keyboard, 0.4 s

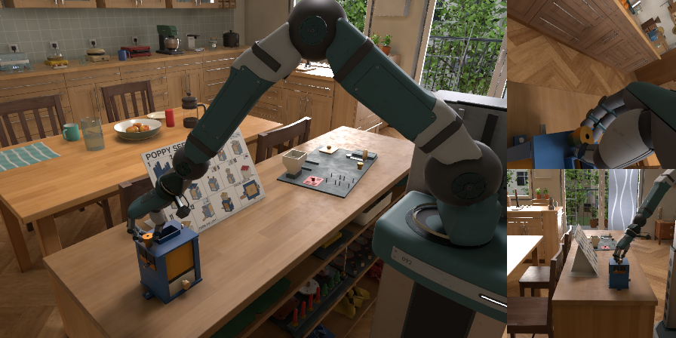R -244 501 710, -1 98 21, -100 -1 1, 14, tips 15 37 124, 24 69 125, 7 64 124. Base. Camera 1474, 0 42 91, 100 -1 0

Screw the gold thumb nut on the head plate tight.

> k9 e12 j1 x14
